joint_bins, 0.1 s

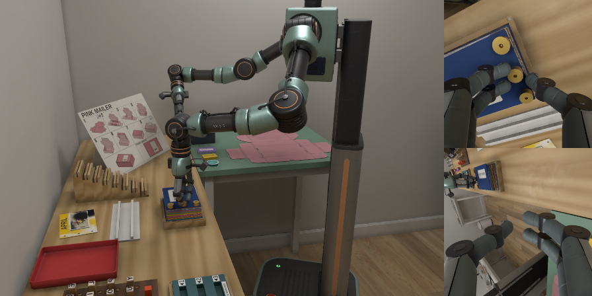R joints 51 -8 39 45 -103 79, 577 15 215, -31 71 -63, 25 -58 -78, 10, tips 0 -14 146, 12 13 146, -12 13 146. L joints -9 56 91 56 -82 -89, 385 523 93, 0 0 -100, -1 100 0, 17, tips 0 18 145, 12 -17 146, -12 -16 146. Torso joints 824. Base. Camera -32 1619 668, 24 -91 -33, -97 -25 -1

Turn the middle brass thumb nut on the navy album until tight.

128 128 128 128 128 128 20 128 128 128 128 128 128 128 128 128 128 128 128 129 128 172 38 128 129 129 128 128 128 128 128 128 128 128 128 128
